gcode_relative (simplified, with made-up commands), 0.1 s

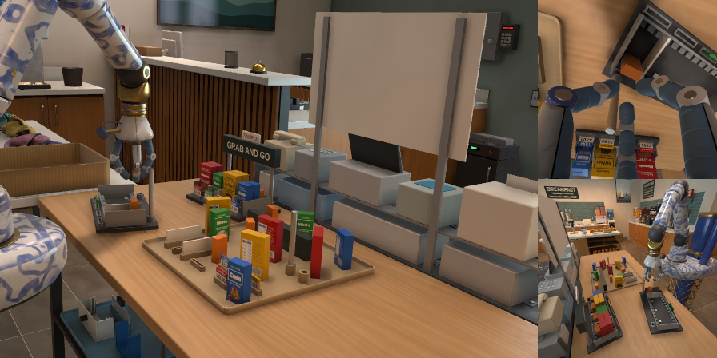R 449 200 138, 1 1 -100, 26 97 2, 22, tips 0 -18 145, 18 9 145, -17 9 145. Base. Camera -60 -1055 491, 57 78 -25, 81 -58 5

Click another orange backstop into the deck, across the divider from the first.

G91 G1 X2.2 Y-8.2 Z22.0 A0.0 B0.0 C0.0 S28.2
M100 (index) 0.2 1.0 0.2
